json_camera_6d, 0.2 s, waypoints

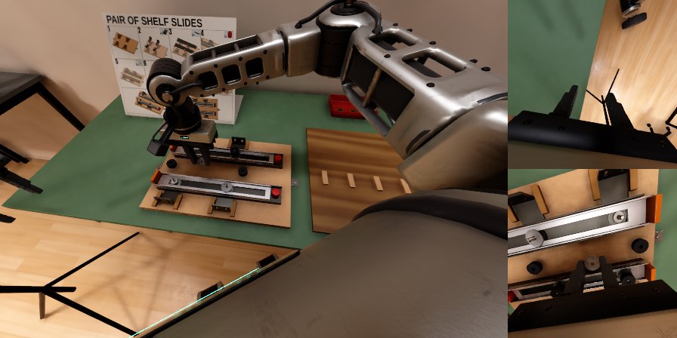R -143 -25 458, 0 58 82, -99 -11 8, 27. L -473 68 339, 0 58 81, -14 81 -58, 52. Base. Head -25 54. Camera 393, 0 -58 -81
{"right": {"position": [-0.143, -0.025, 0.458], "rotation": [-0.132, 0.809, -0.572, -0.991, -0.108, 0.075], "gripper": 0.027}, "left": {"position": [-0.473, 0.068, 0.339], "rotation": [0.990, 0.115, -0.082, -0.141, 0.806, -0.576], "gripper": 0.052}, "base": [0.000, 0.000, 0.000], "head": [-0.433, 0.950]}

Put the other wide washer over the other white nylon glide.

{"right": {"position": [-0.155, -0.031, 0.435], "rotation": [-0.132, 0.809, -0.573, -0.991, -0.108, 0.076], "gripper": 0.022}, "left": {"position": [-0.473, 0.068, 0.340], "rotation": [0.990, 0.115, -0.082, -0.141, 0.806, -0.575], "gripper": 0.052}, "base": [0.000, 0.000, 0.000], "head": [-0.432, 0.949]}
